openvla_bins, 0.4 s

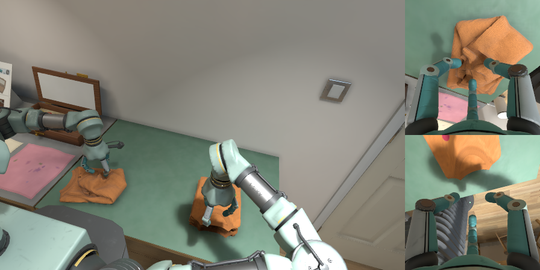R 35 237 718, -9 77 63, 50 59 -64, 55, tips 0 -36 147, 31 18 147, -31 18 147. L -412 139 949, -10 77 63, 73 49 -48, 49, tips 0 33 147, 28 -16 147, -28 -16 147. Base. Camera 819, 10 -77 -63

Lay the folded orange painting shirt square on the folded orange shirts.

128 128 128 128 128 128 99 128 128 128 128 128 128 128 128 128 131 111 112 130 113 116 93 128 128 128 129 127 128 128 127 128 128 128 128
